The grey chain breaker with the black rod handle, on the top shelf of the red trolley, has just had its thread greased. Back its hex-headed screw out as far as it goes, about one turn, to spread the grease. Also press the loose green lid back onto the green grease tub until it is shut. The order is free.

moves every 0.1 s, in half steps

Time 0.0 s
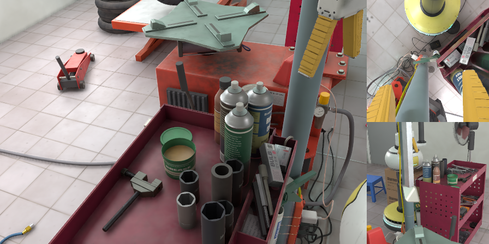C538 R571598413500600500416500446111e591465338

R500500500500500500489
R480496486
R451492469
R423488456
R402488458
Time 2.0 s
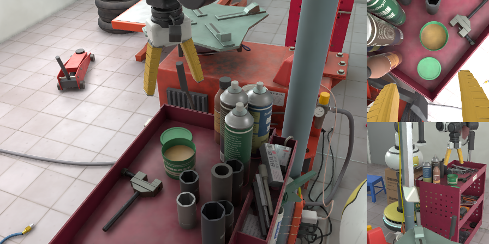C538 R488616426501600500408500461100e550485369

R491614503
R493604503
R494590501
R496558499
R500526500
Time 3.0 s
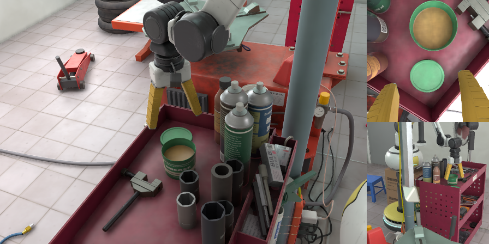C538 R487640429500600500408500462100e539501380

R497556528
R498572512
R500570502
R500556500
R500538500
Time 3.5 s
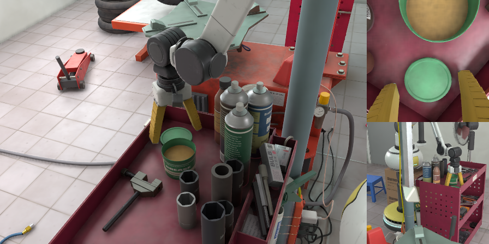C538 R487656431500600500408500462100e534514386

R500528500
hold
R500504500
hold
R500500500500500500477
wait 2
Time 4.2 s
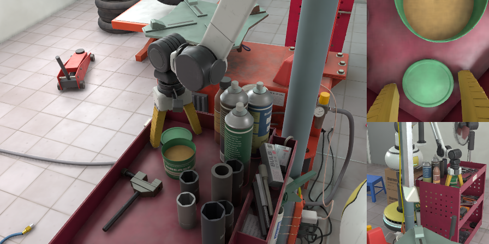C538 R487659431500600500408500462100e533517387

hold
hold
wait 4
R500502500500500500490
hold
hold
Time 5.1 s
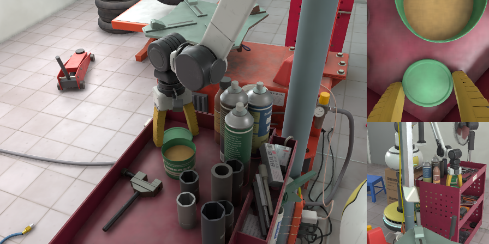C538 R487658431500600500408500462084e533516387

hold
hold
hold
hold
R500480500
R500456500
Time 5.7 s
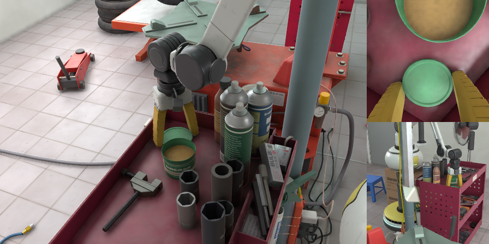C538 R486657431500600500408500462084e533515387

R500432500
R500420498500496500500
R500424490500486500500
R502438478500474500500
R503466460500468500500
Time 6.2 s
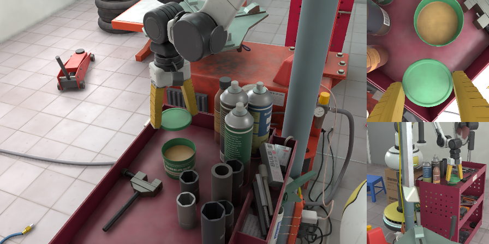C538 R487639429500600500412500453084e539502380

R506488442500466500500
R507502436500470500500
R506504444498474500500
R504502468498486500500
hold
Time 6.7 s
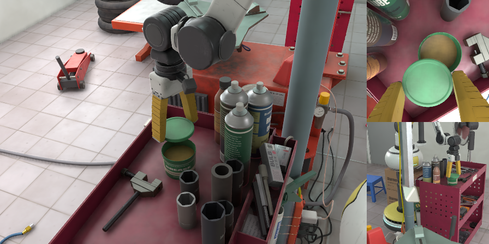C538 R488638416500600500425500434084e539497374

hold
hold
R502502480500486500500
R503502460500472500500
R505502448500464500500
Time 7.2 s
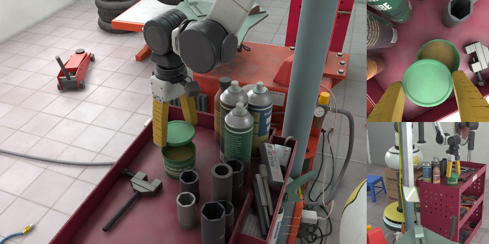C538 R488638412500600500432500427084e538496373

R507506450500466500500
R505514460500476500500
R503520474498490498500
R500522488498496498500
R499520496498500500516
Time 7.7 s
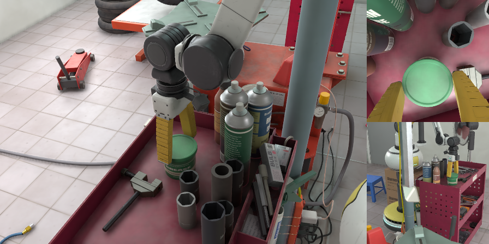C538 R489642403500600500446500416084e536497370

R500516500500500500500
hold
hold
hold
hold
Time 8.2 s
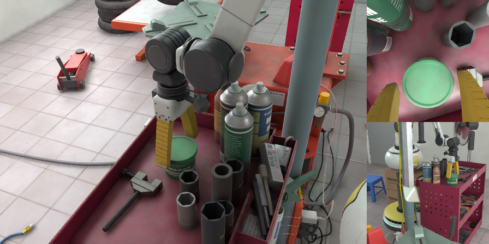C538 R489644403500600499446499416098e535498371

hold
hold
hold
R500480500
R500466500500500500460
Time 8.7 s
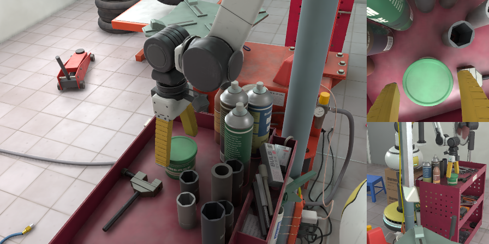C538 R489641403500600500446500416098e536497370

R500474500500500500460
R500492500500500500460
hold
R500500500500500500472
hold
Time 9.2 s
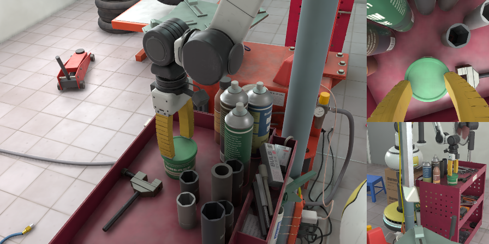C538 R489639403500600500446500416058e537495369

hold
hold
hold
hold
hold
R500508500
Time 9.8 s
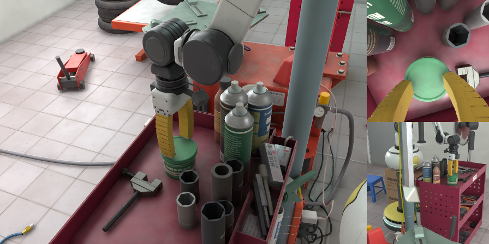C538 R489639403500600500446500416054e537495369

R500518500
R500524500
R500528500
R500534500
R500540500
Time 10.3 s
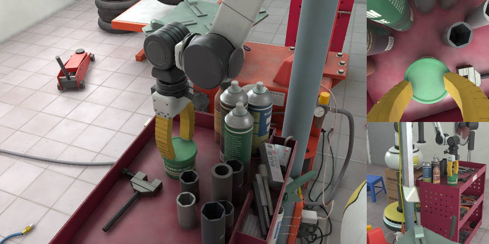C538 R489641403500600500446500416057e536496370

R500540500
hold
hold
R500512500
R496490499500500500510
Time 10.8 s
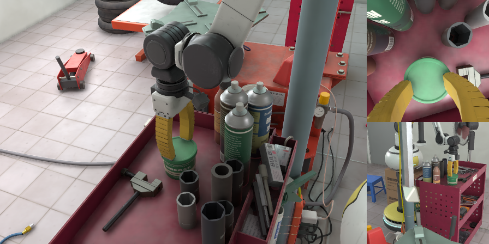C538 R489640403500600500446500416055e536496370

R478480498500500500505
R456474494
R427482489
R405494485500500500465
R397500486
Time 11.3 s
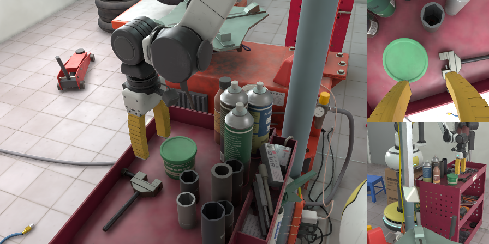C538 R472637401501600500446500416052e533497366

R399504486
R417510487
R437516491
R468512496
R488504498
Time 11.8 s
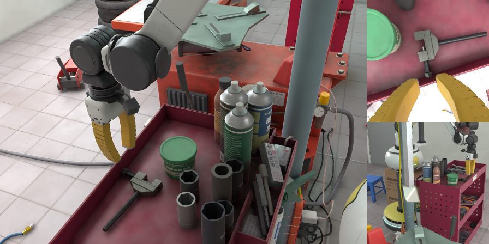C538 R456639399501600500446501416031e525505364

hold
hold
R511514496
R521532494
R519554493
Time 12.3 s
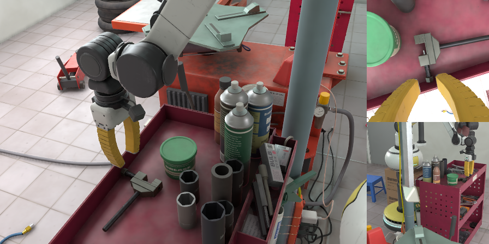C538 R459643398500600500446500416031e524506365

R509570497
R502570498
R502556498
R509534494
R514518490
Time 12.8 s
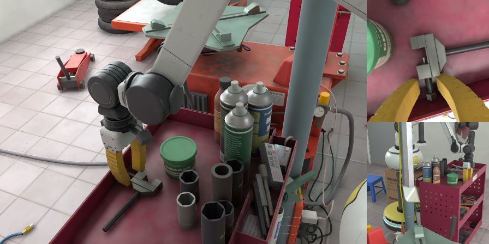C538 R461657397500600500446500416031e519516367

R518506489
R516502489
R511500494
hold
hold
hold
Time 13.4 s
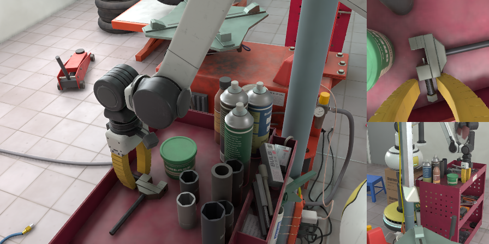C538 R463658396500600500446500416031e519515367

R489502504500496500500
R480502509500494500500
R476504508
R481504507
R489502504
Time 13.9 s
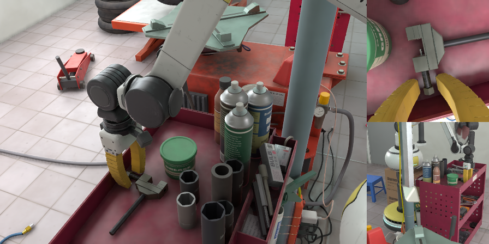C538 R459658397500600500448500415031e518517367

hold
hold
R500502500500500500479
hold
hold
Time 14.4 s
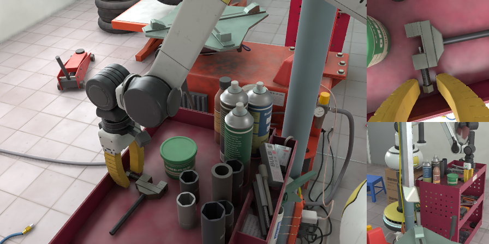C538 R459658397500600500448500415031e518518367

hold
hold
hold
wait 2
R502486500501502496500
R506472499503504492500
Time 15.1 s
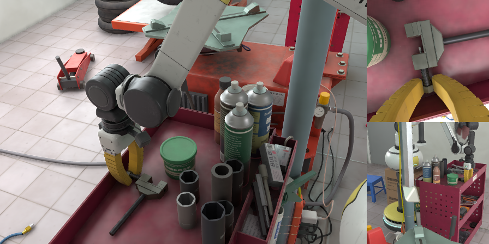C538 R459658397500600500448500415016e518517367

R511458496504506489492
R516452493503508482500
R518450489500510478504
R521450483496512475500
R524454478495514473500
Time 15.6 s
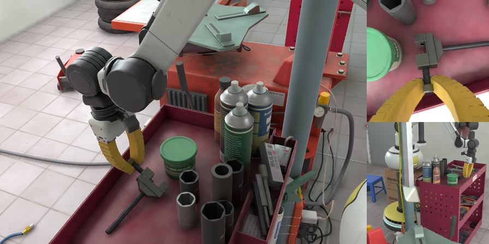C538 R462647395515599501443509418012e520511363

R529456475493514472500
R527464474492514474509
R524472478492512478490
R513486486495506485500
R505496495497502493500
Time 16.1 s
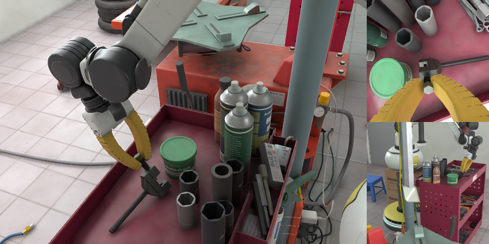C538 R469638389536593492437518425012e520511362

hold
R500500500500500500508
hold
hold
hold
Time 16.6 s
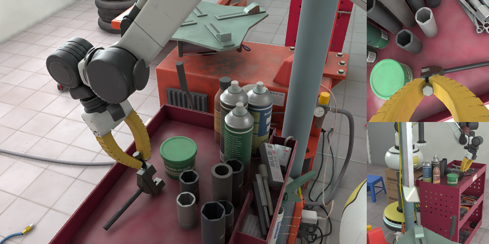C538 R469638389537593491437518425006e519511362

hold
hold
R507498493508498510500
R515498484517494519500
R522496478522492524500
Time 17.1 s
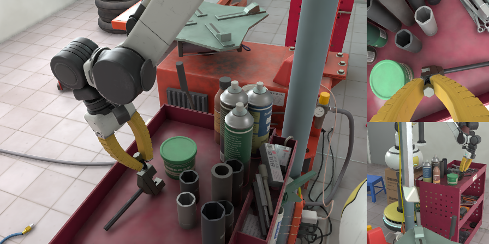C538 R470637387531595497437518425010e521507359

R520496479522492524500
R517498485520494522500
R515498486517494517524
R508500491
R503500496504500503500
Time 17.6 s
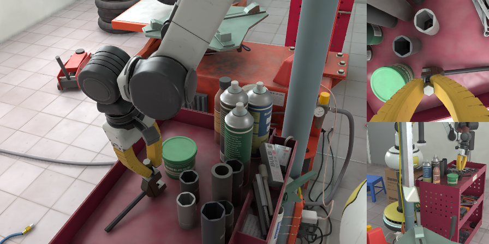C538 R475637383514598514438520424010e527497353

hold
R500500500500500500500
hold
hold
R498494500502506500500
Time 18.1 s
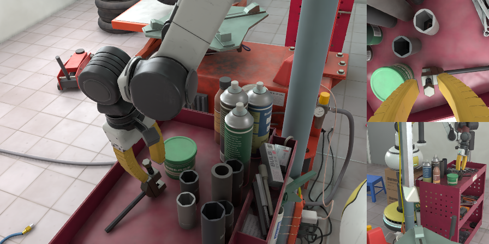C538 R475637383514598514438520424035e527497353

R496488499504514501500
R494484499504518501500
R496484499504520501500
R498490500505534505500
R498496500509552508500
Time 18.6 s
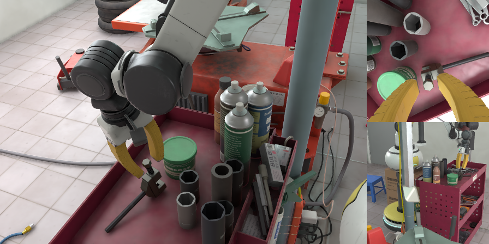C538 R474634383515598515421521442035e528495351

R500500500512576512500
R500502500516594515500
R500500500517606517500
R500500500515606517500
R500500500515606517500
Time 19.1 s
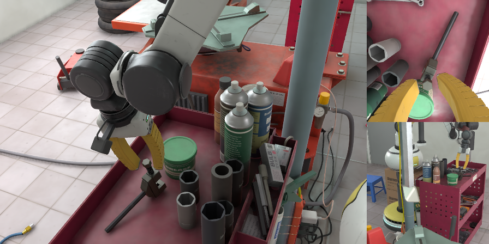C538 R473634383516598515404512525035e528495351

R500500500517608517500
R500500500517606517500
R500500500517602517500
R500500500514588515500
R500500500510568510500
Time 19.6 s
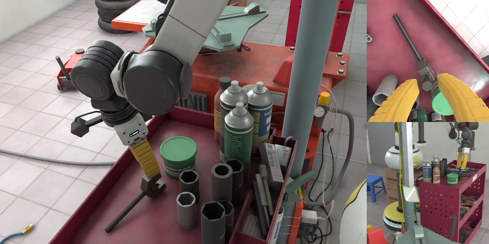C538 R473634383516598515457493590035e528495351

R500500500505536505500
hold
R500500500
R500500500500500500500
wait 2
R502500498502508502500
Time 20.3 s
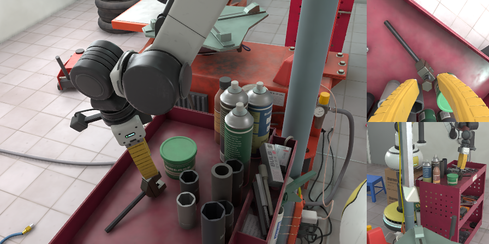C538 R473634383516598515467491594035e528495351

R502500498503514505475
R502500498
hold
hold
hold
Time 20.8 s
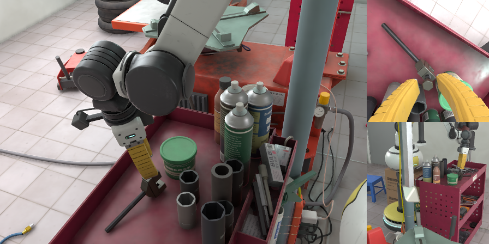C538 R474634383515598516473489596025e528495351

hold
R500500500500498498500
R500502500498486498497
R500504500495466495500
R502504500490432488500
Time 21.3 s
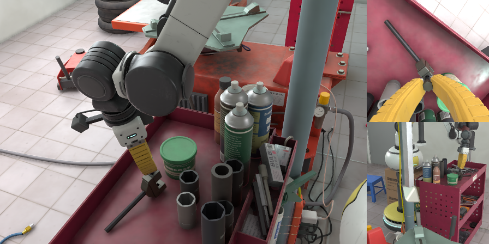C538 R474634383515598516463491592012e528495351

R500502500485404483500
R500502498483390483500
R500502500483388483500
R500502500483388481500
R500504500481384480500
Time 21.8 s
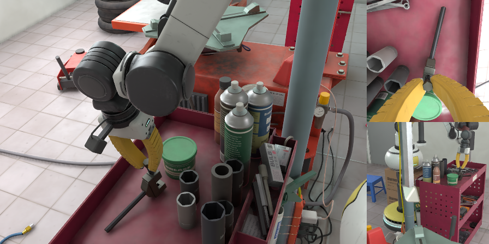C538 R474634383515598516404511525011e528495351

R500504500481386480500
R502502500483388481500
R500502500483388481500
R500502500483388483500
R500504500483388483500
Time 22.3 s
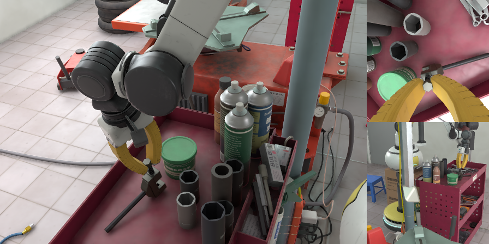C538 R474634383515598516431522431011e528495351

R500504500483386481500
R500504500483386481500
R500504500483388481500
R502502500483388481500
R500504500483386481500
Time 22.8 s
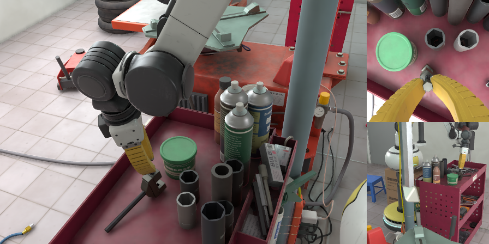C538 R474634383515598516525512404011e528495351

R500504500481386480500
R500504500483388481500
R500504500483392483500
R500504500486406485522
R500504500490440490500
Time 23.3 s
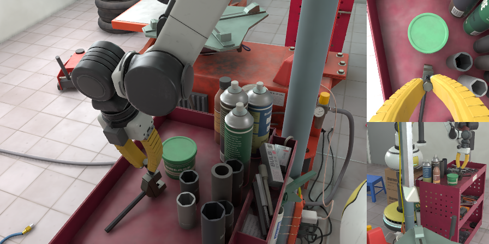C538 R474634383515598516593491465011e528495351

hold
hold
hold
hold
R500500500502504502500
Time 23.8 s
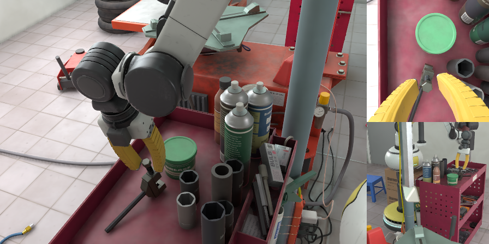C538 R474634383516598515596489475035e527495351

R500500500505524505500
R502498500509550508500
R500500500512580512500
R500500500515602517500
R500500500515608517500
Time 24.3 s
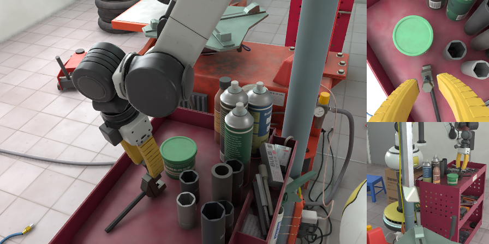C538 R474634383515598516563503422035e528495351

R500500500517610517500
R500500500517612519500
R500500500517614519500
R500500500517614519500
R500500500517614517500
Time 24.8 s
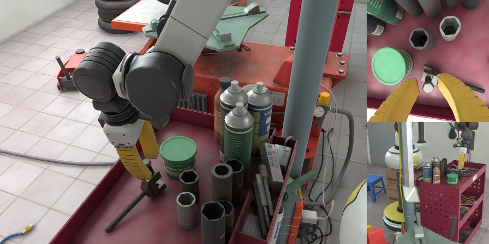C538 R474634383515598516467520408035e528495351

R500500500517614517500
R500500500517614519500
R500500500517614519500
R500500500517614519500
R500500500517612517500
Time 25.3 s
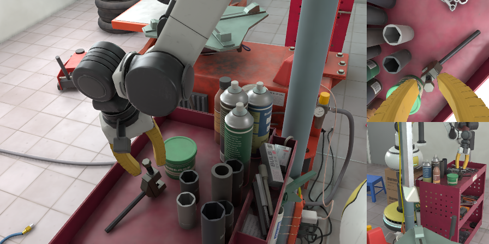C538 R474634383515598515403518484035e528495351

R500500500517612517500
R500500500517612517500
R500500500519614520500
R500500500519612520500
R500500500517608517500
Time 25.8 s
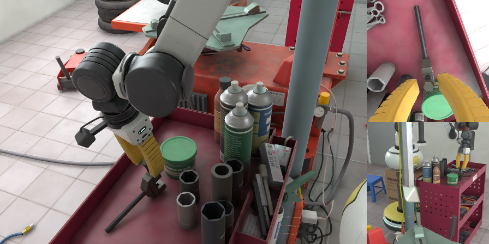C538 R474634383515598516434498575035e528495351

R500500500514594515500
R500500500510570512500
R500500500507540507500
hold
R500500500500502500500
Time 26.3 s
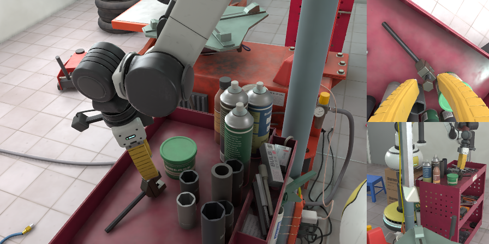C538 R474634383515598516472489595035e528495351

hold
R500500500500500500475
hold
hold
hold
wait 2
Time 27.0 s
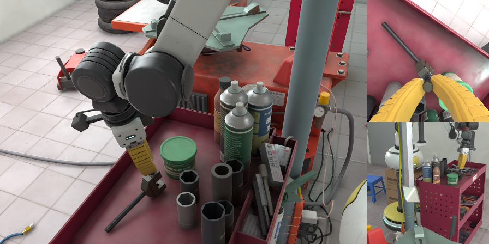C538 R474634383515598516472489595012e528495351

R500500500500498500500
R500502500498484498500
R500502500495466495497
R500502500490436490500
R502502500486412485500
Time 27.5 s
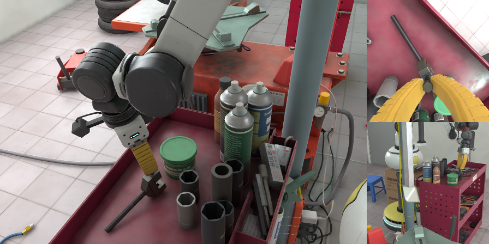C538 R474634383515598516449494586012e528495351

R502502500485400483500
R500502500485396483500
R500502500483396483500
R500502500483396483500
R500502500485398483500
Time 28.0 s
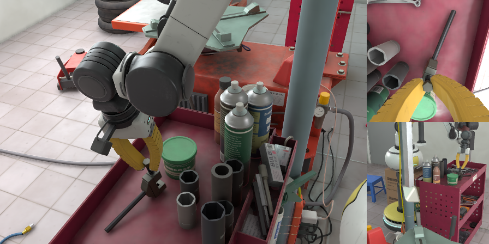C538 R474634383515598516402513511011e528495351

R500502500485398483500
R500502500485396483500
R500502500485398483500
R500502500486414485500
R500502500490434488500
